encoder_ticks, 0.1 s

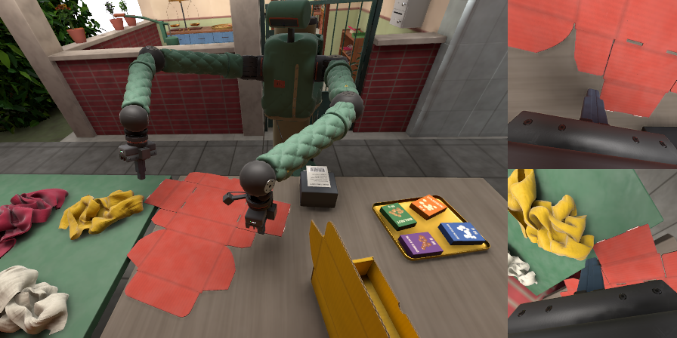R joints 114 46 -119 81 95 -67 -39, 965 -413 109, 32 -6 -95, -90 30 -32, 0. L joints 93 8 -92 39 93 -91 -63, 1062 57 53, -1 0 -100, -100 7 1, 0. Torso joints 459. Base. Camera 1466 175 635, -74 -23 -63, -25 97 -6
3342,2571,690,2965,3128,1284,1604,0,3102,2140,1006,2492,3101,1008,1330,0,459,0,0,2048

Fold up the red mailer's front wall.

3303,2522,705,2906,3129,1324,1498,0,3102,2142,1007,2495,3101,1012,1329,0,459,0,0,2048
